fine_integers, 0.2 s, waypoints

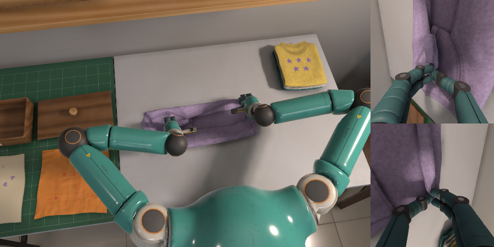R 527 -180 24, 62 -1 -78, 78 1 62, 0, tips 0 -7 145, 12 4 146, -12 5 147. L 475 125 39, 63 0 -78, -78 -1 -63, 0, tips 0 5 145, 12 -4 146, -12 -7 147. Base. Camera -27 165 1140, 41 -8 -91, -18 -98 0
52733,-17991,2448,18247,18370,6248,0,0,-700,14528,1151,389,14617,-1152,460,14700,47523,12548,3852,-18364,18224,-6428,0,0,487,14541,1152,-435,14613,-1151,-665,14662,0,0,0

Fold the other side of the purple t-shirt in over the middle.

52741,-18000,2446,18247,18367,6251,1337,0,-1994,14469,1151,1952,14610,-1151,1973,14592,47530,12547,3861,-18362,18223,-6427,2663,0,2694,14529,1151,-2589,14652,-1152,-2663,14648,-16,-1,0
